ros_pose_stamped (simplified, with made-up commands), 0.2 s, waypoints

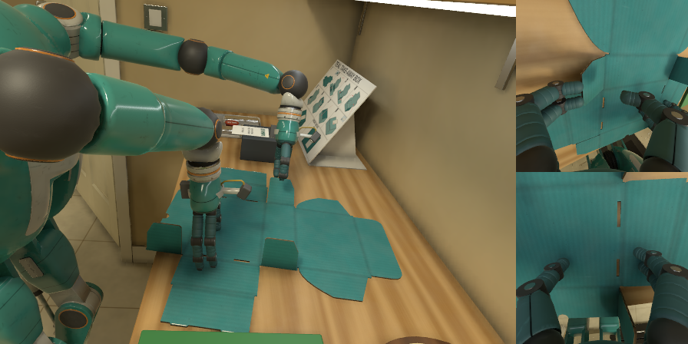R 458 -88 20, 14 -1 -99, -3 -100 1, 97, tips 0 -57 146, 12 52 147, -12 62 146. L 596 130 57, -1 -40 -92, -4 -92 40, 47, tips 0 32 129, 12 -31 130, -12 -32 130. Base. Camera 516 -632 466, 3 89 -46, 99 3 11
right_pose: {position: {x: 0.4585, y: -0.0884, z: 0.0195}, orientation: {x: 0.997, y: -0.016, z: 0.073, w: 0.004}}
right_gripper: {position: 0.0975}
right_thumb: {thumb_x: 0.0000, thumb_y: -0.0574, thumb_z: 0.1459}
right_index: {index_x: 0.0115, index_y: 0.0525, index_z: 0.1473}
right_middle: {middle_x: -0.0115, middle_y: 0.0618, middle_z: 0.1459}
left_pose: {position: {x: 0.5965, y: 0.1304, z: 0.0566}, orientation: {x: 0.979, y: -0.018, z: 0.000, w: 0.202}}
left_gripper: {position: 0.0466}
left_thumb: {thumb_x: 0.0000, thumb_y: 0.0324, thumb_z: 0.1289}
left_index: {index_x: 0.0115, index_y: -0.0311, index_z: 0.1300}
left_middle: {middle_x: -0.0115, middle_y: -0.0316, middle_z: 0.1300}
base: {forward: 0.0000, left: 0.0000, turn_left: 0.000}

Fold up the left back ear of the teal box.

right_pose: {position: {x: 0.4582, y: -0.0914, z: 0.0084}, orientation: {x: 0.997, y: -0.017, z: 0.070, w: -0.004}}
right_gripper: {position: 0.0825}
right_thumb: {thumb_x: 0.0000, thumb_y: -0.0553, thumb_z: 0.1459}
right_index: {index_x: 0.0115, index_y: 0.0553, index_z: 0.1467}
right_middle: {middle_x: -0.0115, middle_y: 0.0559, middle_z: 0.1468}
left_pose: {position: {x: 0.5966, y: 0.1043, z: 0.0706}, orientation: {x: 0.983, y: -0.017, z: -0.001, w: 0.185}}
left_gripper: {position: 0.0423}
left_thumb: {thumb_x: 0.0000, thumb_y: 0.0324, thumb_z: 0.1290}
left_index: {index_x: 0.0115, index_y: -0.0271, index_z: 0.1296}
left_middle: {middle_x: -0.0115, middle_y: -0.0266, middle_z: 0.1300}
base: {forward: 0.0001, left: -0.0005, turn_left: 0.000}
